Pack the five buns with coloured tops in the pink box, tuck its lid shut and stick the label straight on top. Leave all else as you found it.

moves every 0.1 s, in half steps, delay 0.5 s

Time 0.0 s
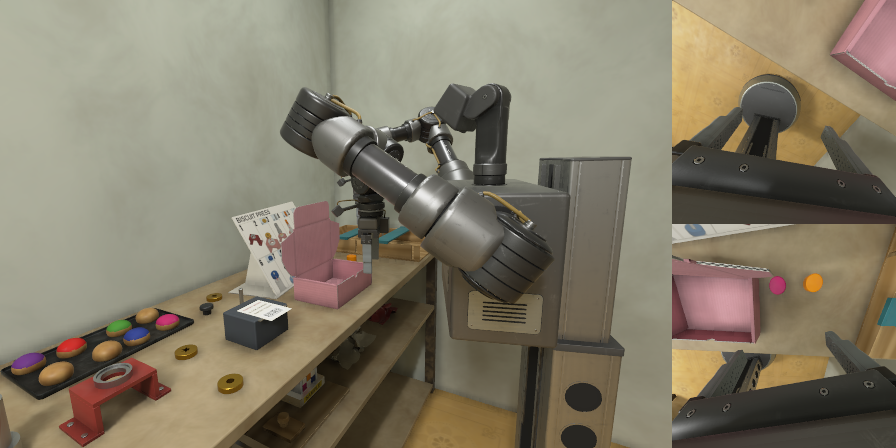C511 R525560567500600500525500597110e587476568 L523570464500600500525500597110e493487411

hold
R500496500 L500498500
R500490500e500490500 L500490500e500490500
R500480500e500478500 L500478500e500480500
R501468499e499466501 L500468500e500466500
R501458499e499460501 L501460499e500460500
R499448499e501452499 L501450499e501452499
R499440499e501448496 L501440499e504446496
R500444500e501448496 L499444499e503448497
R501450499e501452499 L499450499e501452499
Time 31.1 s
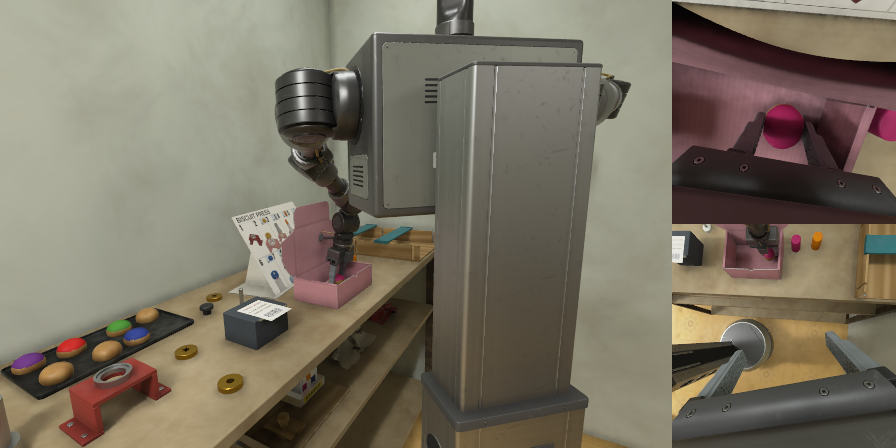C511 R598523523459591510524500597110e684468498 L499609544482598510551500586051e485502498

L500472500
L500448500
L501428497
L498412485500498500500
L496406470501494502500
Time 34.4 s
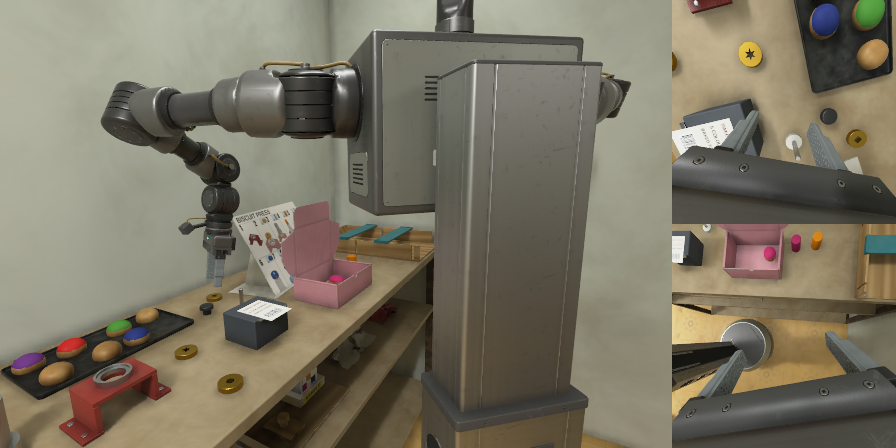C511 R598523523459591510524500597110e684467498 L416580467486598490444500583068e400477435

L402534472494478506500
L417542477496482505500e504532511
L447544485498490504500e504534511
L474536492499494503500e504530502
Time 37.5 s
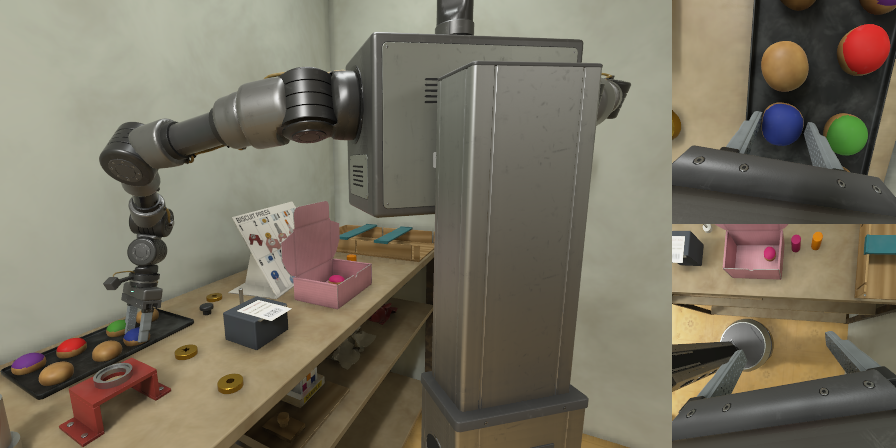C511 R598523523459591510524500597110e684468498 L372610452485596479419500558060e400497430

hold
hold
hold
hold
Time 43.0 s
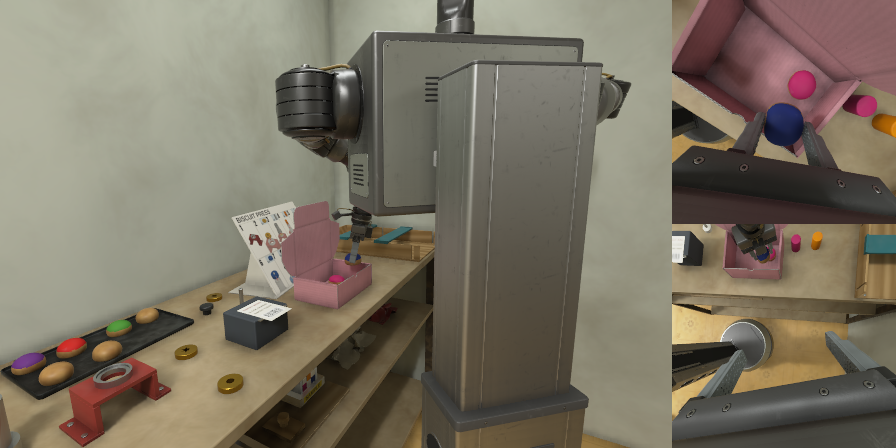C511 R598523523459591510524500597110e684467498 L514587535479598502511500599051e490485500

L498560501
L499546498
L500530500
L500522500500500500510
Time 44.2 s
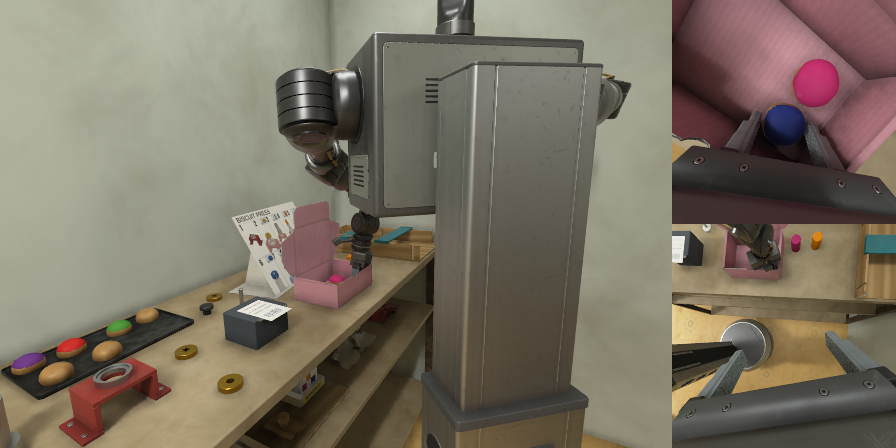C511 R598523523459591510524500597110e684468498 L513610535479598502511501599061e496506497

hold
L500488500
L500472500
L500446500
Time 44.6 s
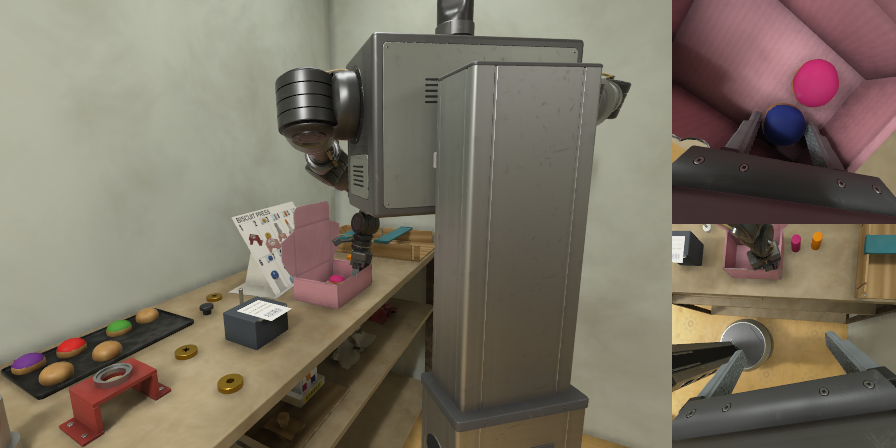C511 R598523523459591510524500597110e684468498 L513610535479598502511500599061e496506497

L498428497
L492412486
L484408470500498500500
L469414448500494500500e423426504
L454428427499492498500e413428498
L442448411499492498500e409438491
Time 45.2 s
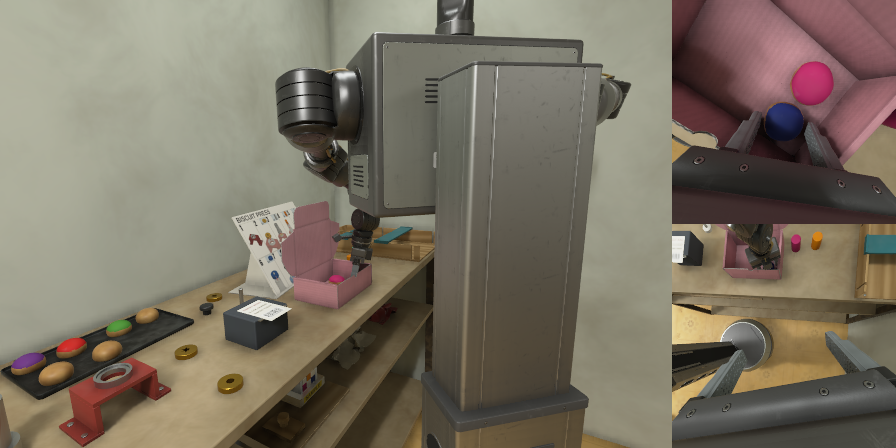C511 R598523523459591510524500597110e684468498 L513606536479598502511500599061e494502498

Re500498500 L436462401499490498500e415440486
L434476397497490499500e422456482
L432482398497488499500
L429486400497488499500
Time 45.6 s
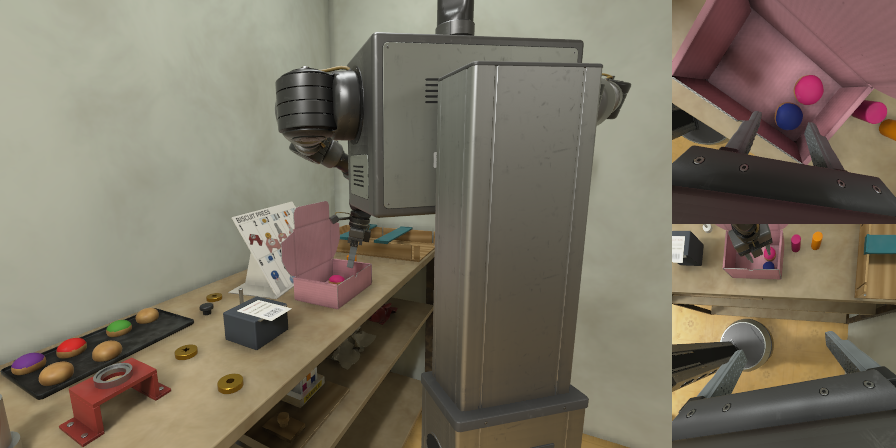C511 R598523523459591510524500597110e684468498 L511588530479598502510500600061e483488500

L423488406499488498500
L415492411497488499500
L407492418497486499503
L403494427498484501500
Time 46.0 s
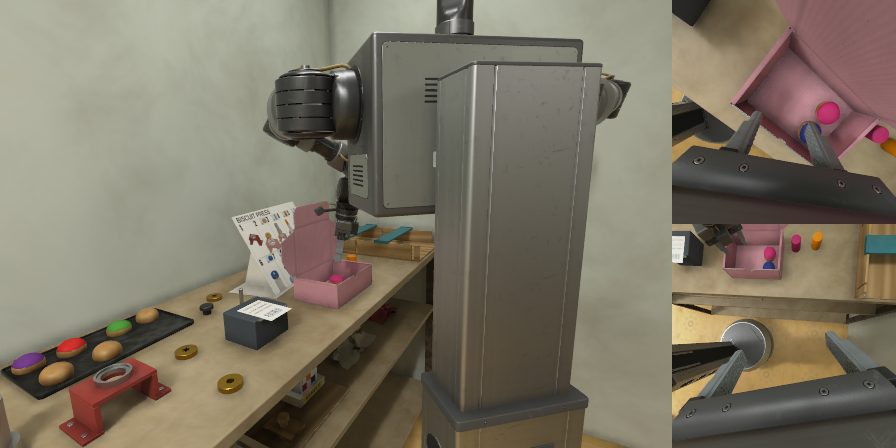C511 R598523523459591510524500597110e684468498 L500580513480598502504499600061e466477497

L399494436501484502500e405490438
L392496448501484502500e406490428
L388498457499484503500
L384500465499482503500
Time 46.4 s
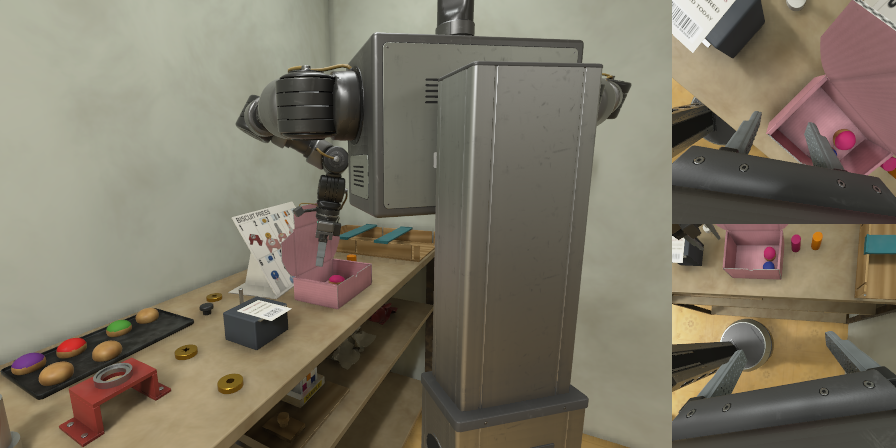C511 R598523523459591510524500597110e684468498 L485577495481598500496500600061e449475491

L380500471499482503500
L382502477501484502500
L381504480499484503503e432498401
L382506482500486504500e445500407
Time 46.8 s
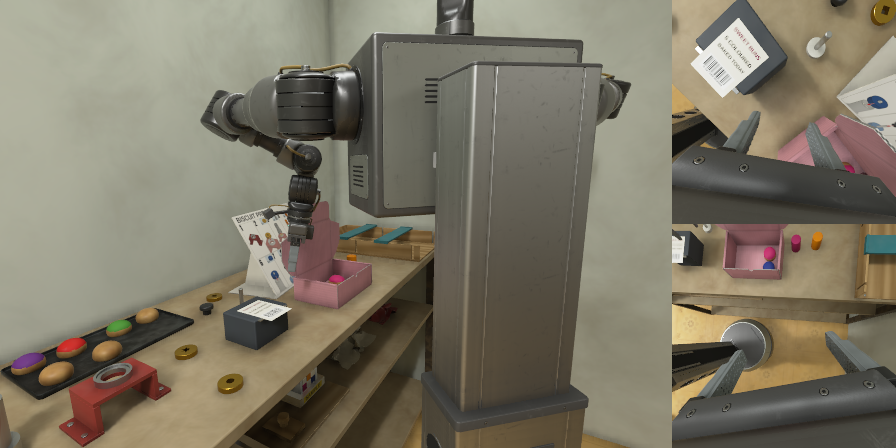C511 R598523523459591510524500597110e684468498 L466576482481598498486499599064e431473479

L383506483500486504500
L384508485501488502500e454522404
L381506484499488503500
L381510484499488503500
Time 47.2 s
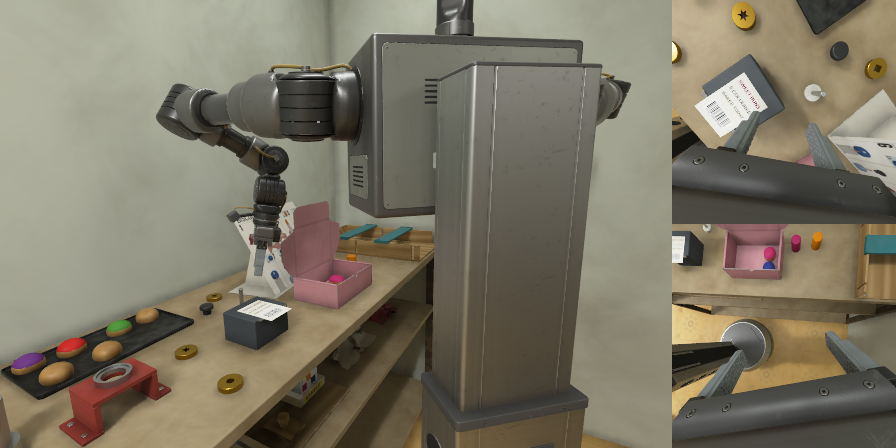C511 R598523523459591510524500597110e684468498 L444576476480598495475499597064e413473459

L380512485499490503500
L382512489499490503500
L383512491499492503503e488522461
L383514491499492503500e492524475
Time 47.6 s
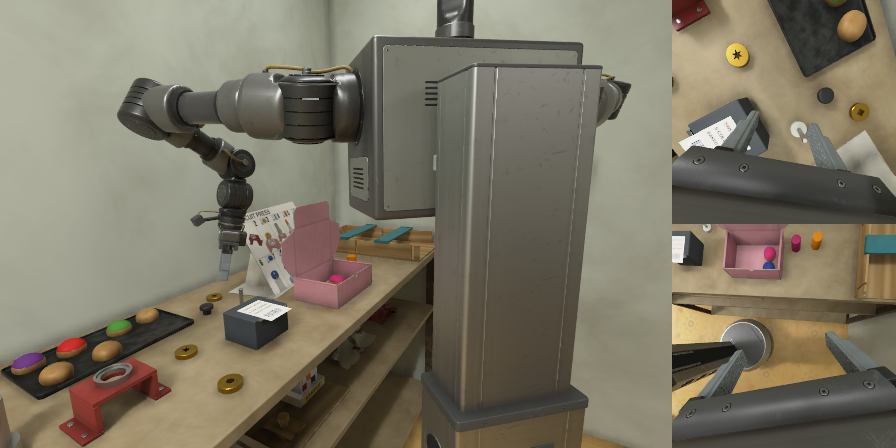C511 R598523523459591510524500597110e684468498 L421577473479598494466499594067e403474441

L382518489498492501500
L384522492499492503500
L386530493498494504500
L399538495498494504500
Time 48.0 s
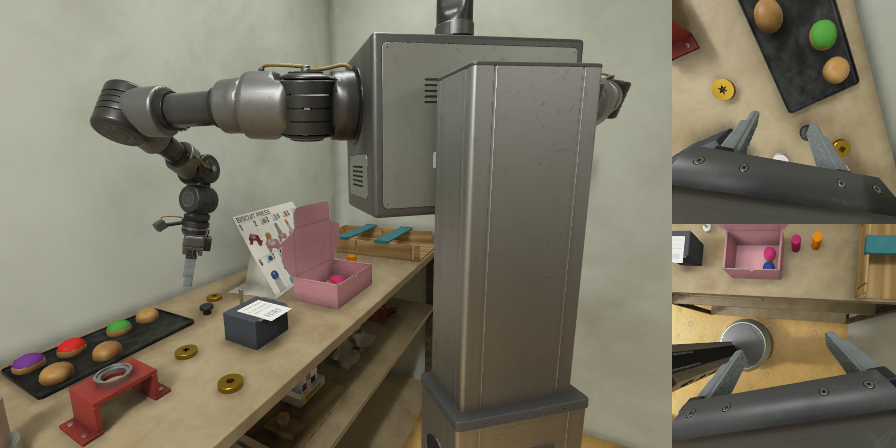C511 R598523523459591510524500597110e684468498 L398579470479597491459499591067e399477428

L415544497
L443542499
L471536499501498502500
L491520501
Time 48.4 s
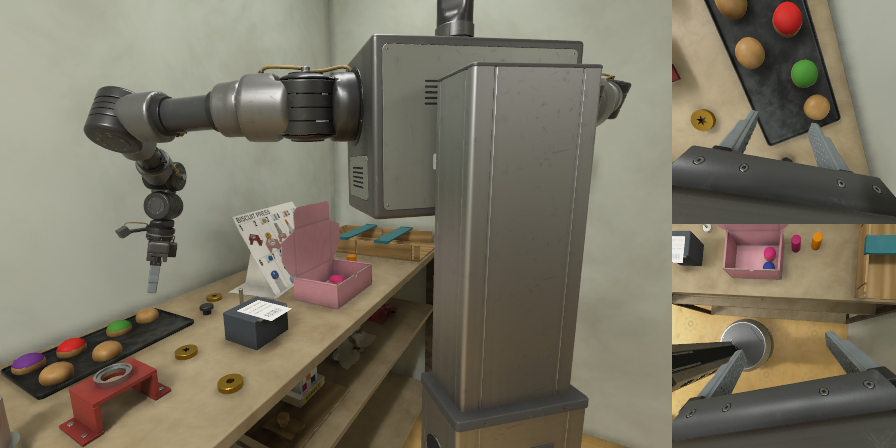C511 R598523523459591510524500597110e684468498 L375583467479597489454500589070e398481426

hold
hold
hold
hold
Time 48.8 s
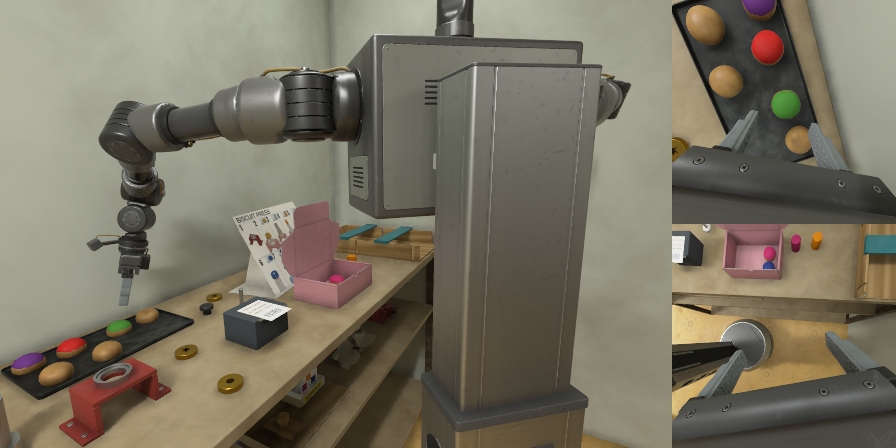C511 R598523523459591510524500597110e684468498 L358590466478597487452501587070e400487433

L499512498
L497526495500500500496
L493546492
L489558493500500500491
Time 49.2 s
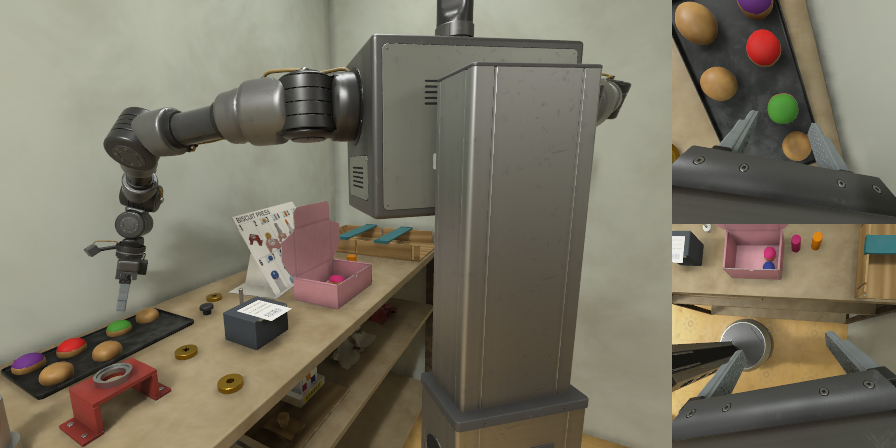C511 R598523523459591510524500597110e684468498 L357593466477597487451500587070e401489434

L490562494
L490556494
L491542496
L492528495
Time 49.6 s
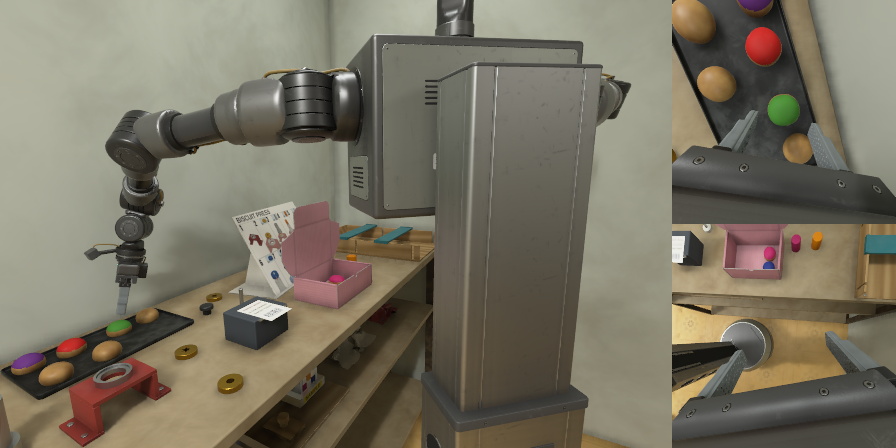C511 R598523523459591510524500597110e684468498 L356596465477597487451500587066e401491435

L496514498
hold
hold
L500500500500500500490
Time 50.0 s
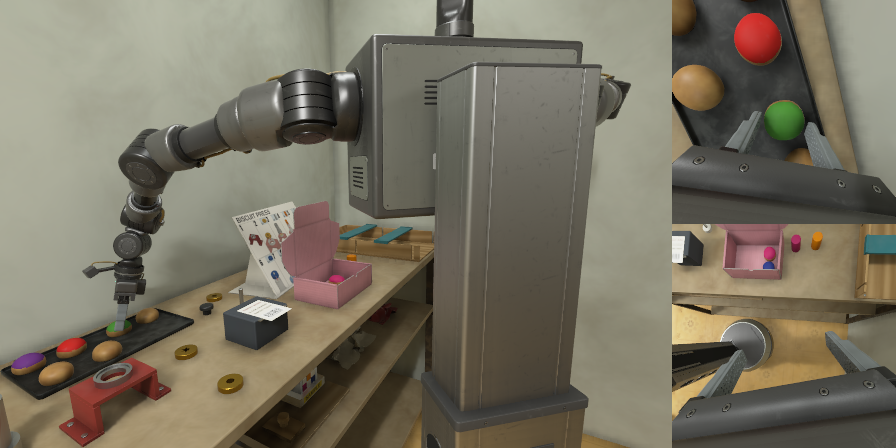C511 R598523523459591510524500597110e684468498 L354607464478597487451500587061e404499439

hold
hold
hold
hold
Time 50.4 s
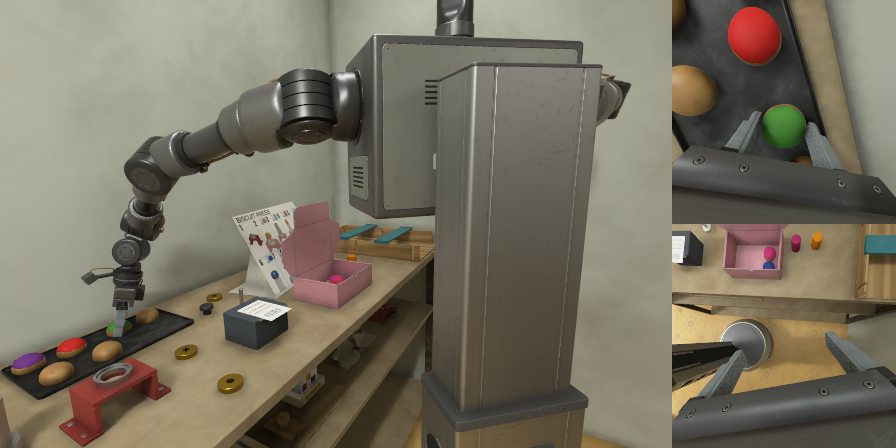C511 R598523523459591510524500597110e684468498 L354610464477597487451500587061e405503441

hold
hold
hold
hold
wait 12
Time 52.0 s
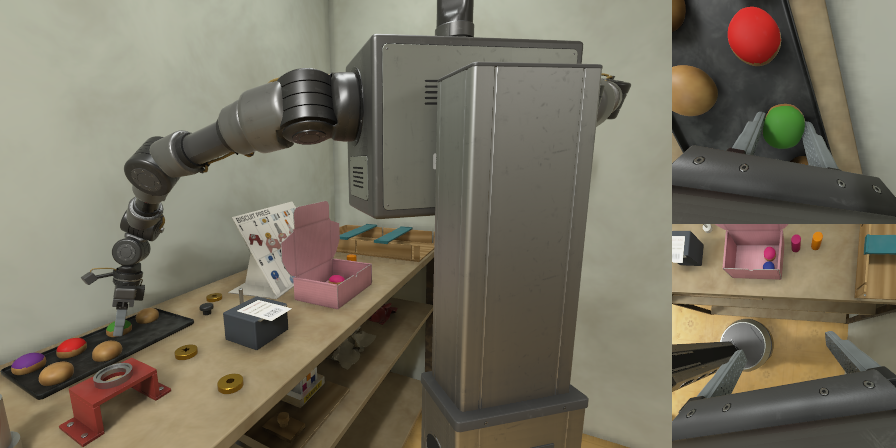C511 R598523523459591510524500597110e684468498 L354610464477597487451500587051e405503441

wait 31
L502486499
L504470500
L510442501
L519418500498502501500
L533400501497502502500
L547394500496502500500
L560396504494500501500
L570402505494502501500
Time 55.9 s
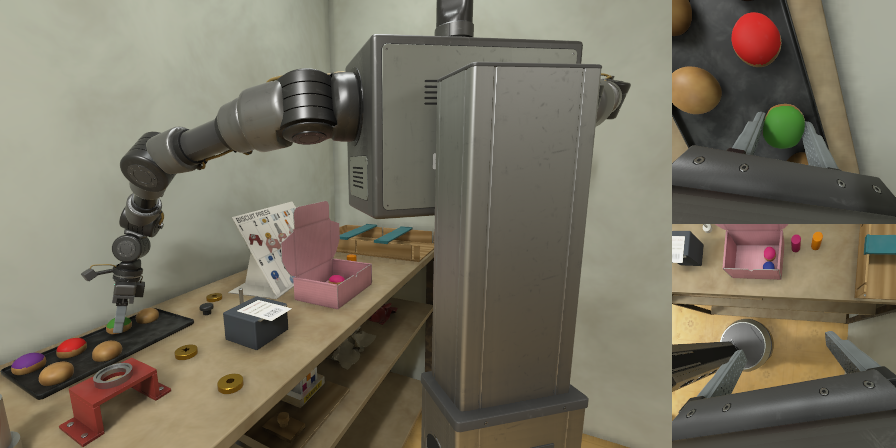C511 R598523523459591510524500597110e684468498 L354607464477597487451500587051e404501439

L580410506492502502500e495452480
L586420504491504501500e499458491
L598432509493506500500
L607450511493508500500
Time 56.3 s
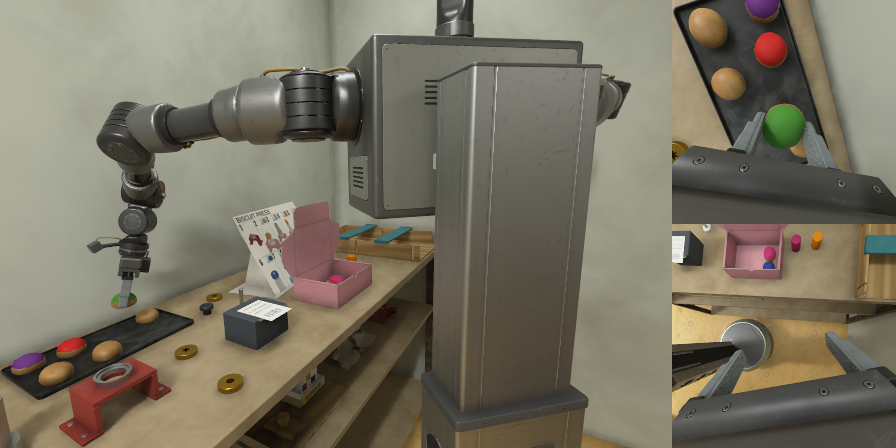C511 R598523523459591510524500597110e684468498 L361588464476596486452501588051e399487431

L613462514496510500500e509474532
L620474517496512500500e514468547
L620486517496512498500e520468560
L620496517498514497500e526466568
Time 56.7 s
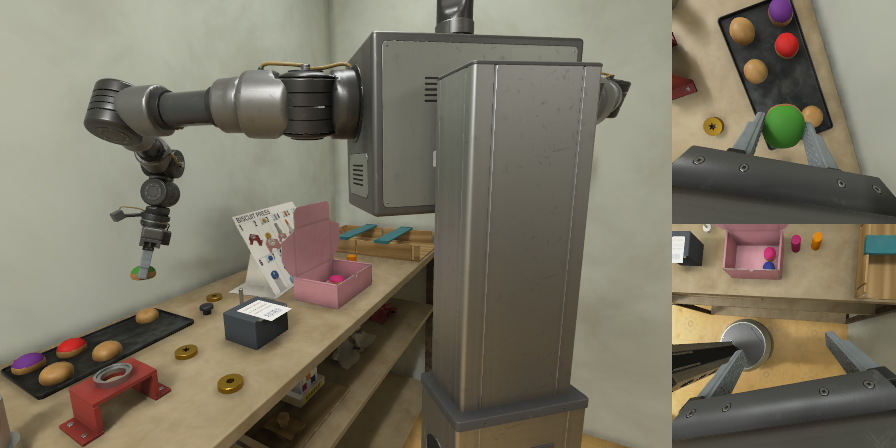C511 R598523523459591510524500597110e684467498 L376571465475595483454504589051e398477425

L622504518498514497500e534472580
L621510516499516498500e539484586
L623512520501516497500e550486596
L622516521501516497500e558484601
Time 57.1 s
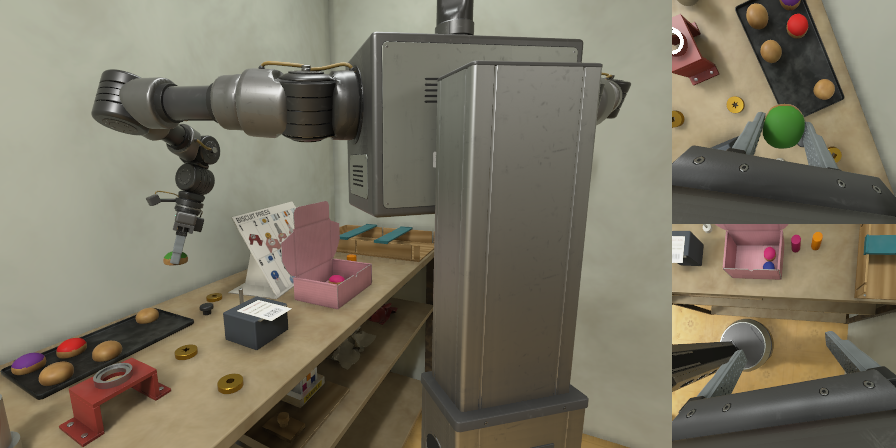C511 R598523523459591510524500597110e684467498 L398564468472594482461506592051e399472430

L620520522501516497500e567492605
L618522523501518497500e572506601
L618524526502518496500e582514598
L618522530502518496500
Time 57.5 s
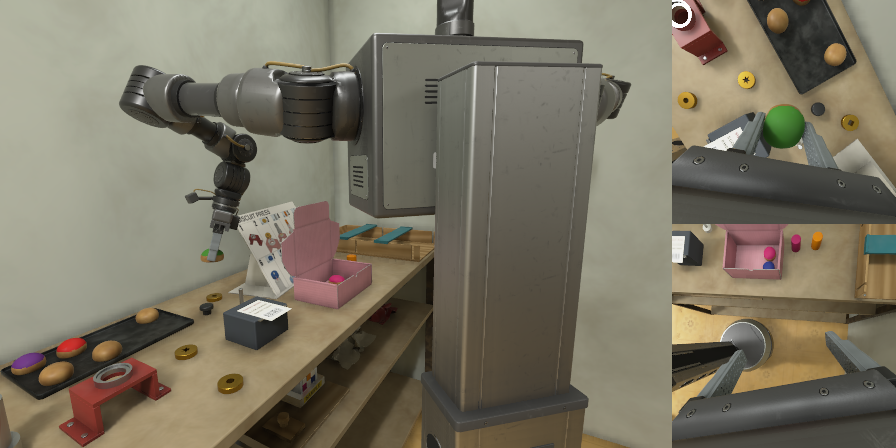C511 R598523523459591510524500597110e684468498 L421565472472595485470506595051e405467444

L614522535502520496500
L612522540501520497500
L610520548502520499500
L607520555504520500500e615506569
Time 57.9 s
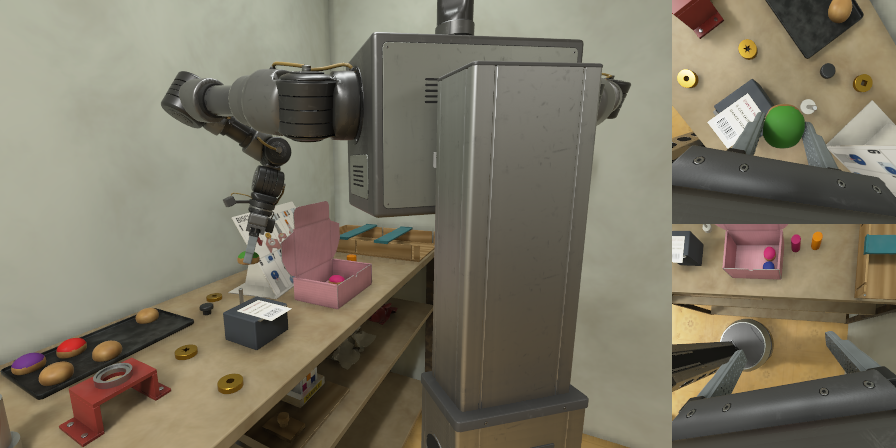C511 R598523523459591510524500597110e684468498 L443568477471595489482506598051e417466464

L601520564504522500500e616494559
L592518573504524500500e606494546
L581514589503524501500e595504534
L568514599503524501500
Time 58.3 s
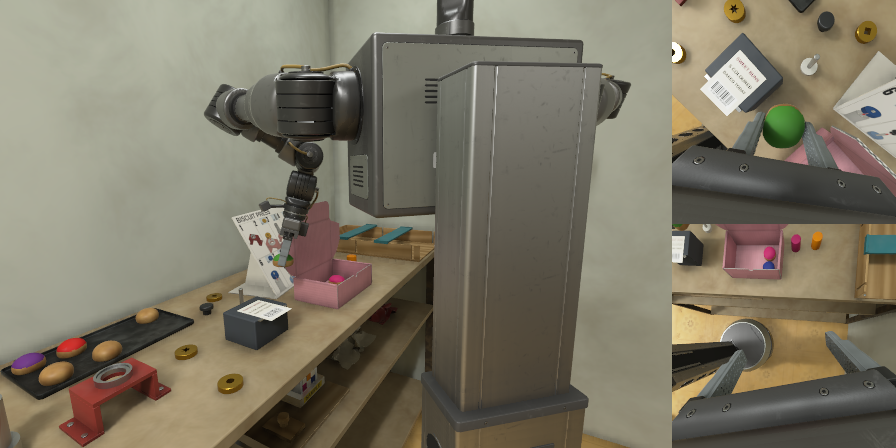C511 R598523523459591510524500597110e684468498 L465573484471596494494505600051e435470482

L554516607504524502500
L547520610504524502500
L540530599504522502500e557540513
L532536586504518502500e550544510
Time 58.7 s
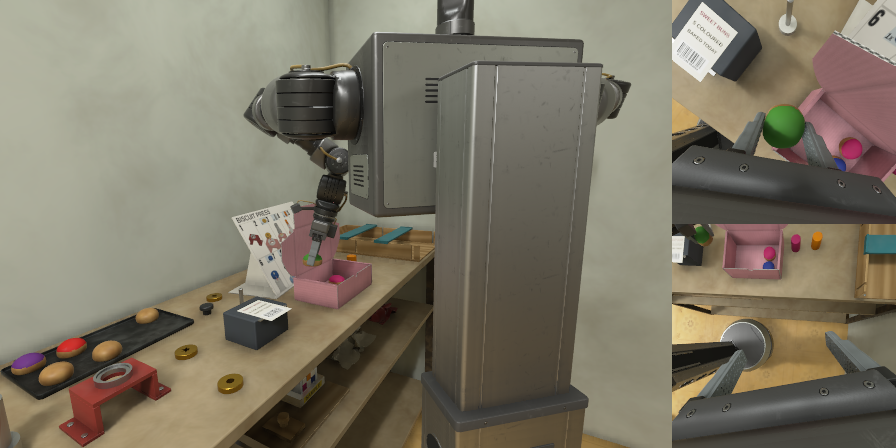C511 R598523523459591510524500597110e684468498 L484576497471596500509503600051e457470494

L522540557504512502500
L509532532
L501522509
hold
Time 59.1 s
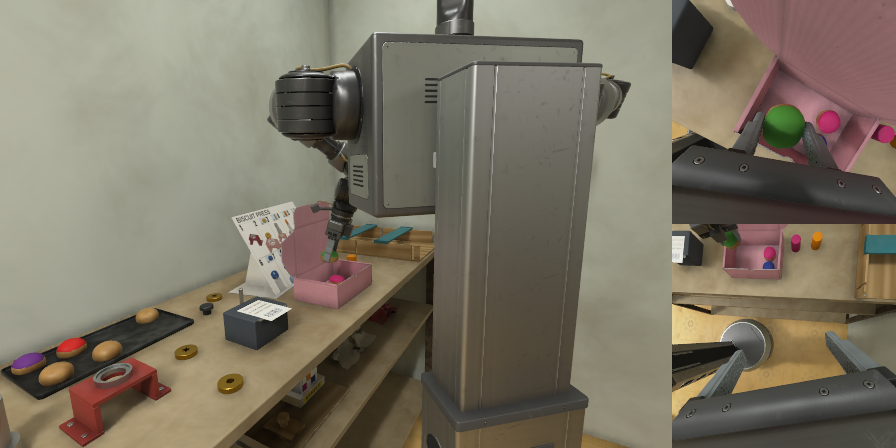C511 R598523523459591510524500597110e684468498 L495580517469595506525502597051e472473498

hold
hold
hold
hold
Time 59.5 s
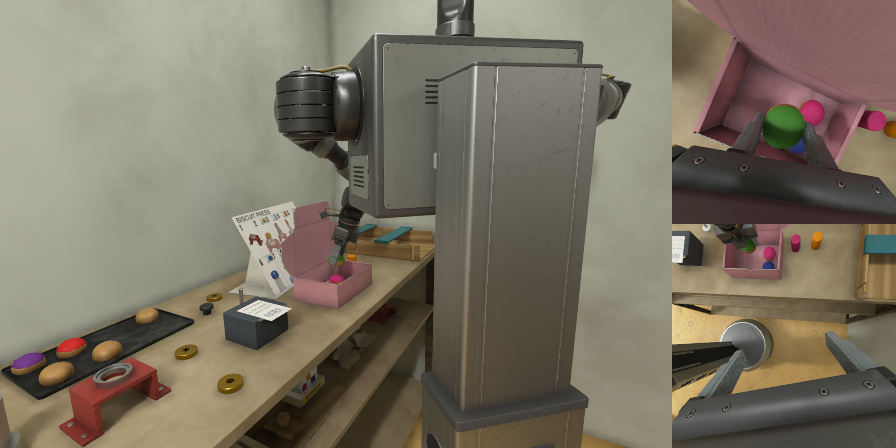C511 R598523523459591510524500597110e684468498 L499587527469594510531501595051e480481500

hold
L499510498500502500500
L499522498
L500544500
L498558501e500560496
L498572501e500572493
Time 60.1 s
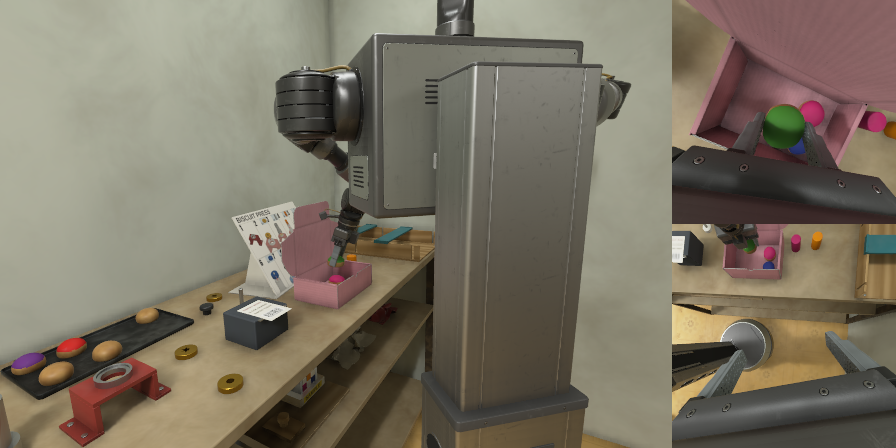C511 R598523523459591510524500597110e684468498 L499587527469594510531500595051e480482500

L497572499e498574489
L498560501e500566488
L499546498e501550490
L497532499
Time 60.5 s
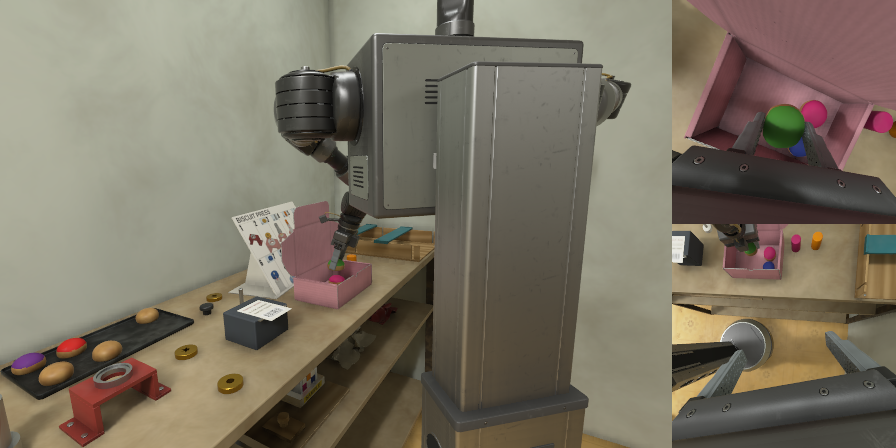C511 R598523523459591510524500597110e684468498 L499591527469594510532500595051e481485500

L500522500500500500510
L500512500
hold
hold
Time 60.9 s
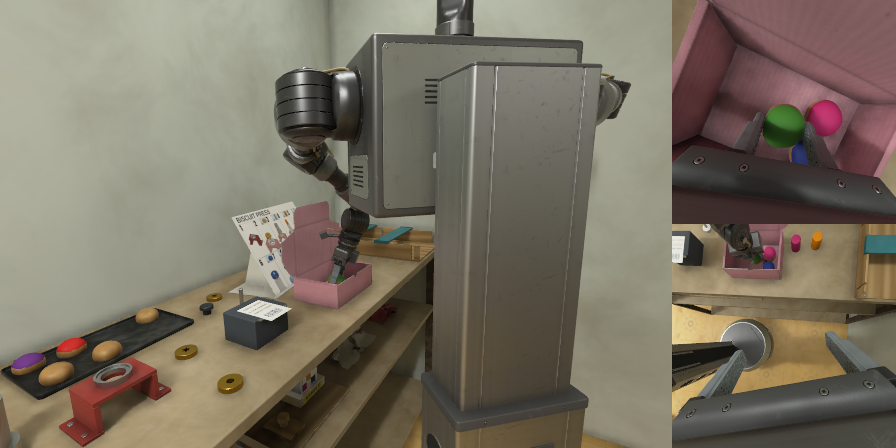C511 R598523523459591510524500597110e684468498 L498605527469594510532500595051e481499498

L500500500
hold
hold
L500498500
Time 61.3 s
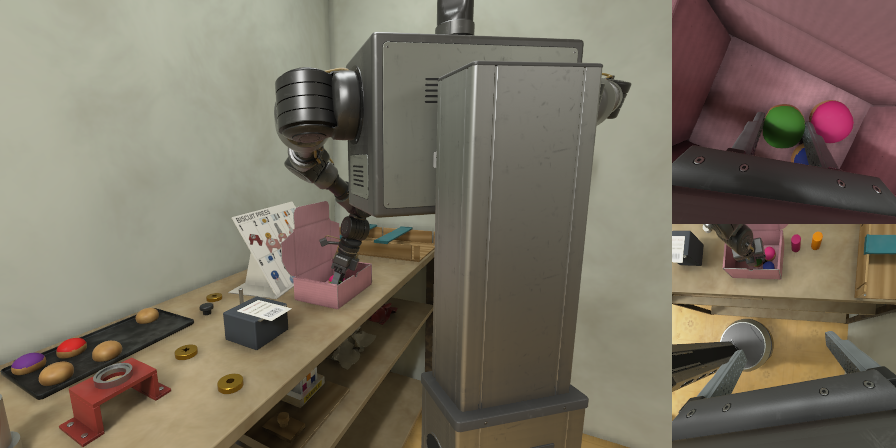C511 R598523523459591510524500597110e684468498 L498609527469594510532501595052e482503497

L500486500
L500470500
L502446499
L500426496
L494406482500498500500
L486400464500494500500
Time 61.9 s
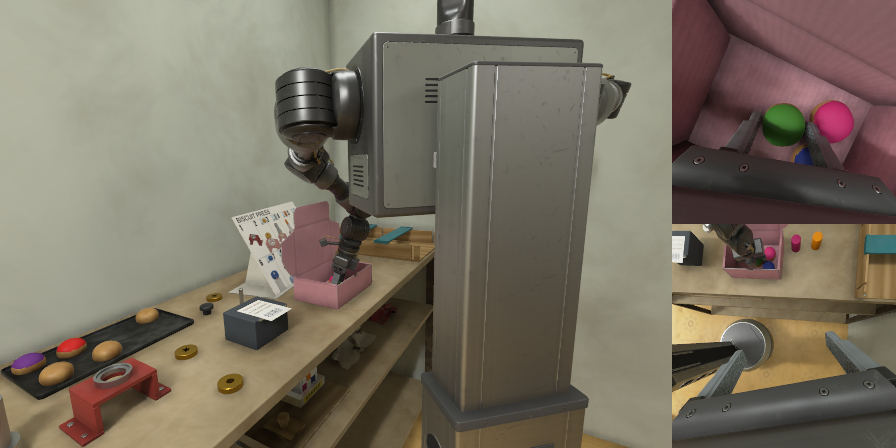C511 R598523523459591510524500597110e684468498 L498609527469594510532500595061e482503497

L470412438501490497500e448414498
Re500500500 L457430416501488497500e442420493
L447452399499486498500e446430488
L443468392496484498500e446452483
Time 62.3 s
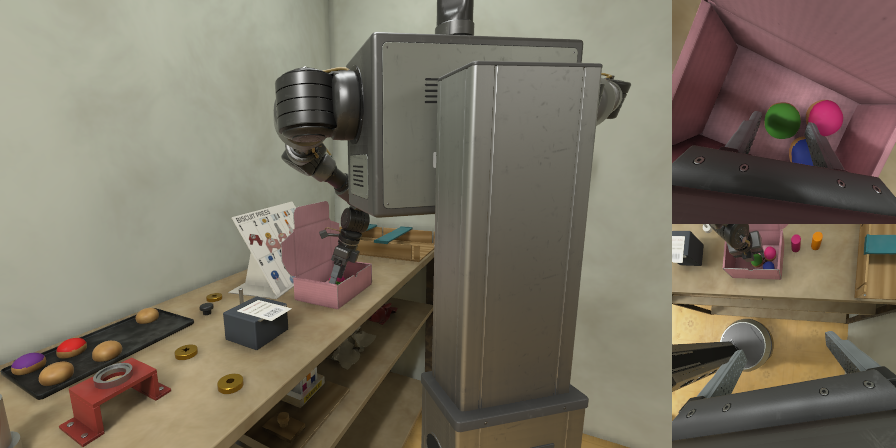C511 R598523523459591510524500597110e684468498 L498603527469595510532500595061e479496498

L436480392496482498500
L429486393496480498500
L420488401499480498500
L408490408497480499503
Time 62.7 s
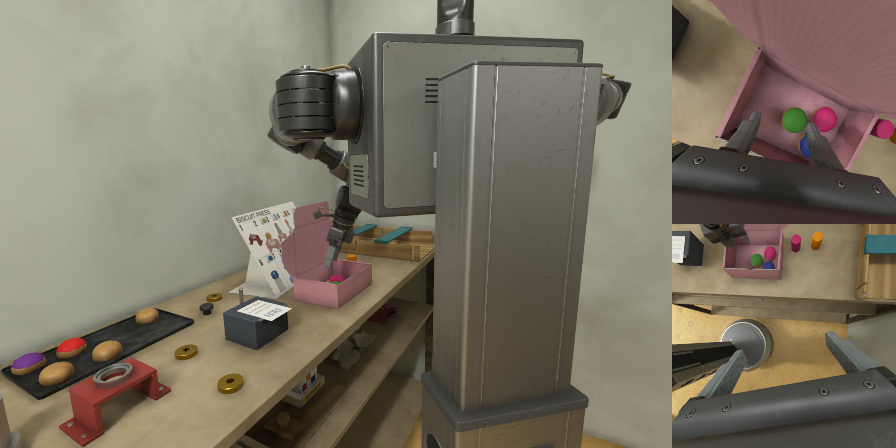C511 R598523523459591510524500597110e684468498 L494583517470595510527499596061e469481498

L399492420498482501500
L394494431497482502500e403492443
L391494442497482502500
L387496451498482504500
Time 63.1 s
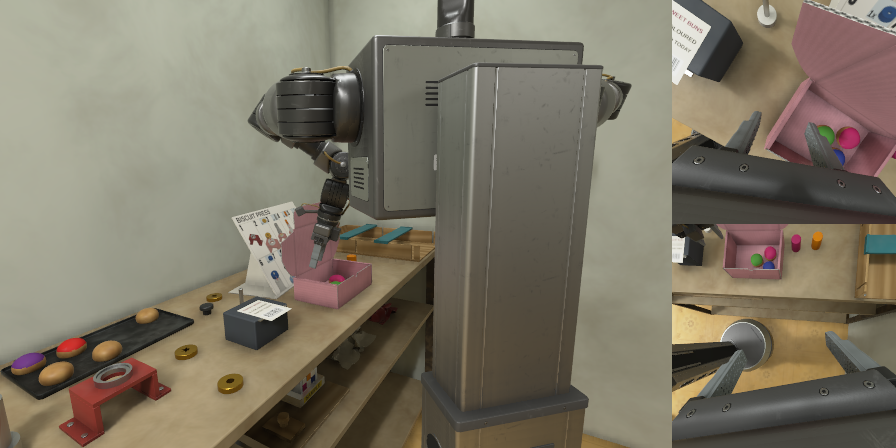C511 R598523523459591510524500597110e684468498 L483578497471595506517499599061e457474494

L382498458498484504500
L378498463498484504500
L376500467498484504500e411492393
L377502469499484505503e423492394
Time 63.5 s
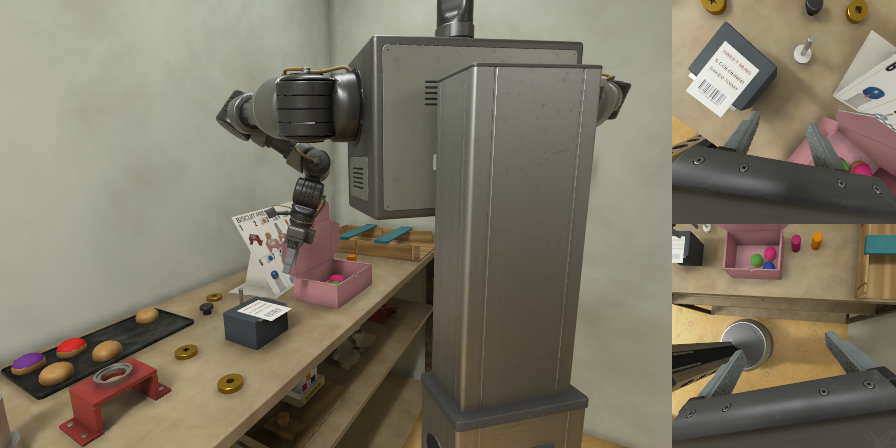C511 R598523523459591510524500597110e684468498 L464577481470595501504500600064e439473485

L379502469499484505500e435508394
L379504469500484507500e439522390
L378506468500484507500
L377508466498484508500
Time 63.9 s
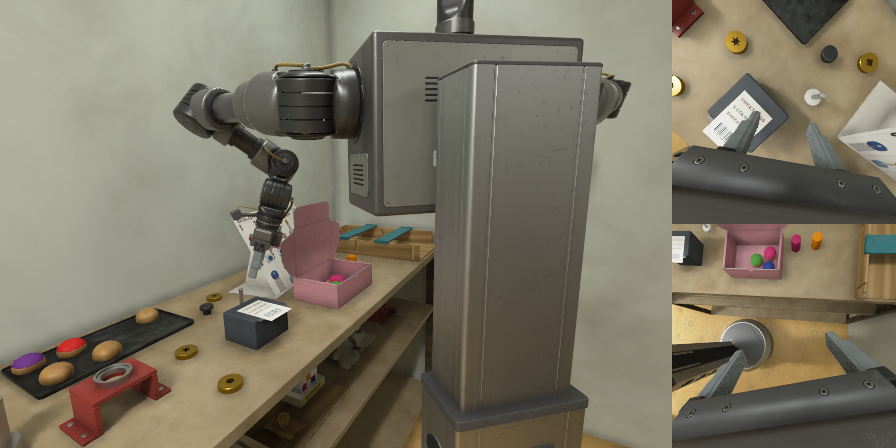C511 R598523523459591510524500597110e684467498 L445576473469595497494502600064e419471467

L379510465498484508500e469526416
L382512466498484508500e476528424
L381514464498484508500e480530431
L381516464498484508503
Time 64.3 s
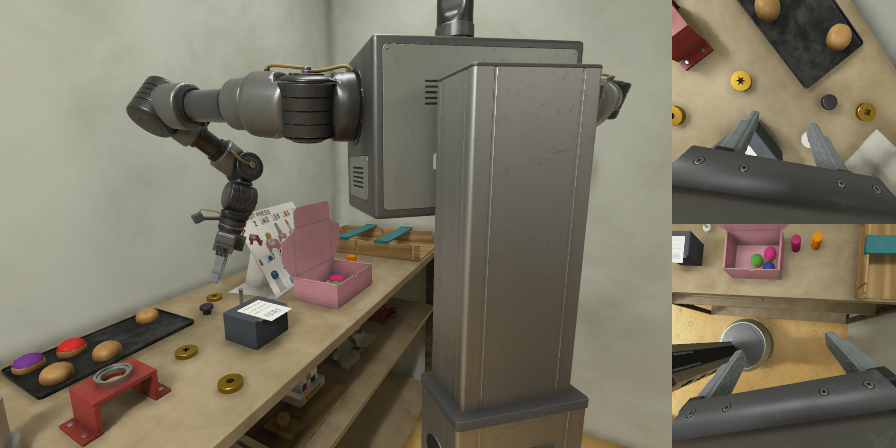C511 R598523523459591510524500597110e684468498 L418577466466594492482502598067e405472446

L381518464499484510500
L382520466499484510500e495522468
L384526465499484510500e498530478
L387532467499486510500e500532493
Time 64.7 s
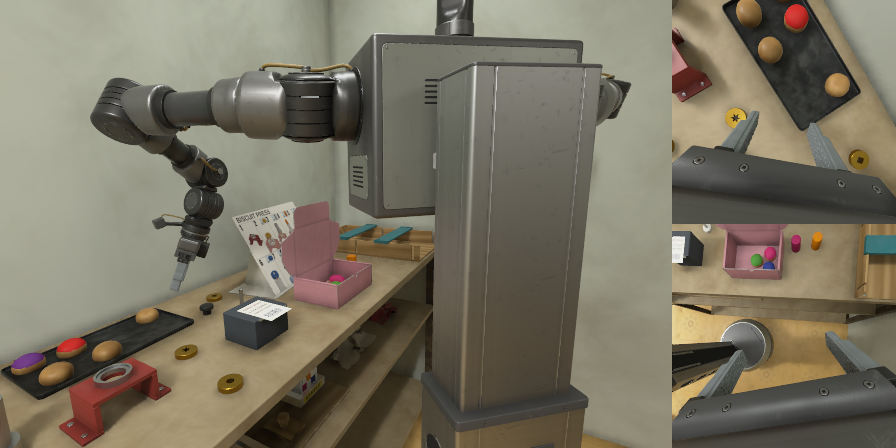C511 R598523523459591510524500597110e684468498 L395578459463592486471503596067e398477428

L396540469499486510500
L410548474500488507500
L442546485500492504500
L469538495
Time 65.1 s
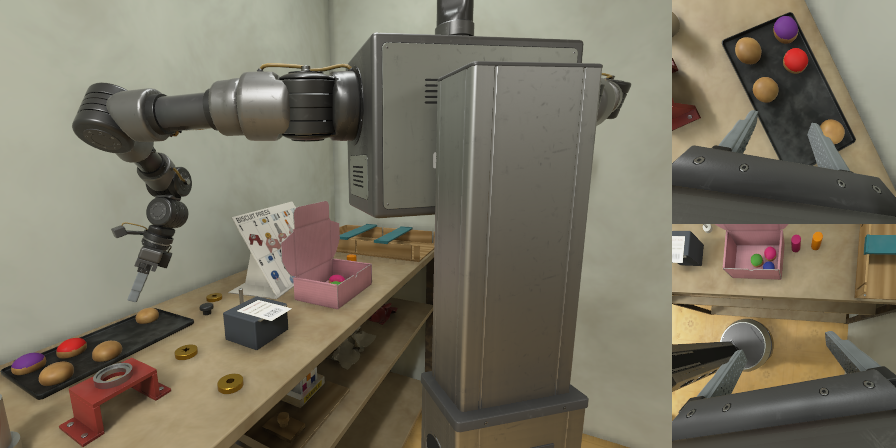C511 R598523523459591510524500597110e684468498 L372582452460590481461502592070e397481419

L492522502
hold
L504502502501500502500
hold
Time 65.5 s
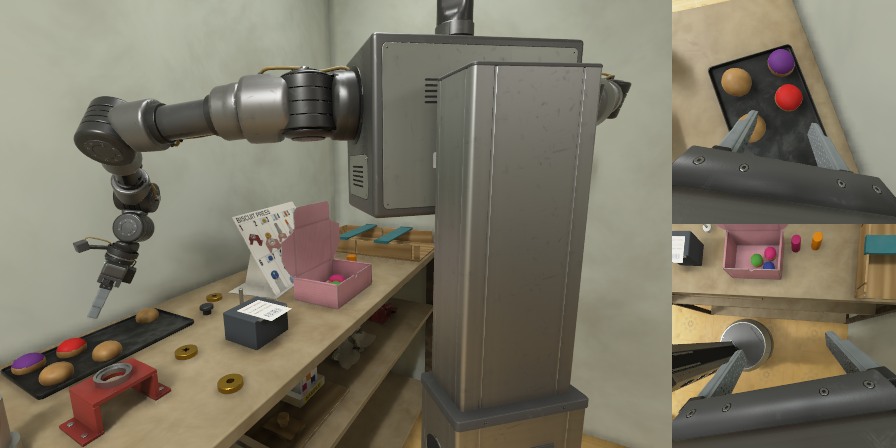C511 R598523523459591510524500597110e684468498 L354588446458587476453501588070e397487420

L501500502
L497504499
L491512496
L483528491500500500496
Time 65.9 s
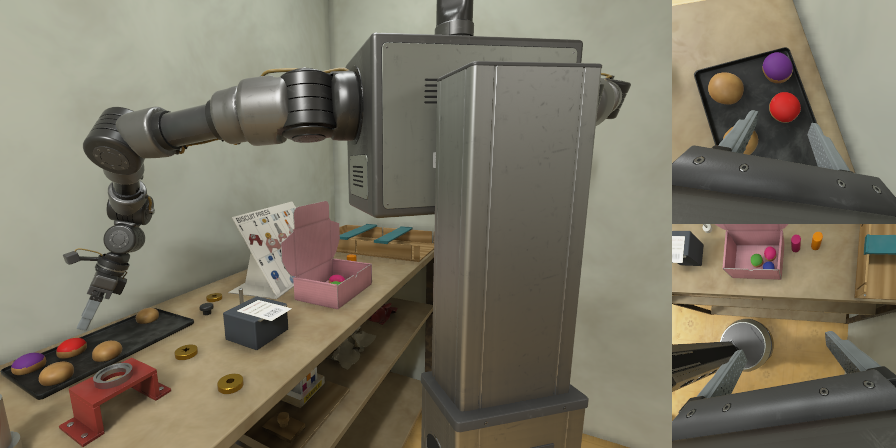C511 R598523523459591510524500597110e684468498 L347594444457587475451501587070e398491423

L474546488
L470556485500502500491
L470556485
L477544488
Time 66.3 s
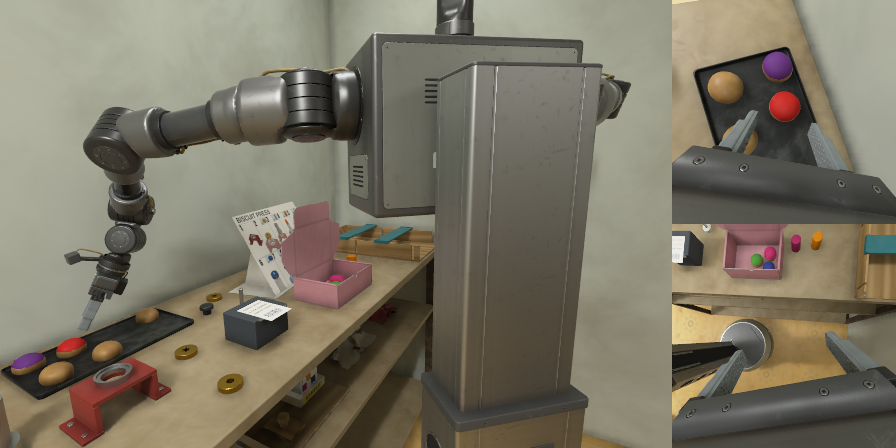C511 R598523523459591510524500597110e684468498 L348594444456587475451500587070e398491423

L484532493
L491518493
L496508498
L499500498500500500497
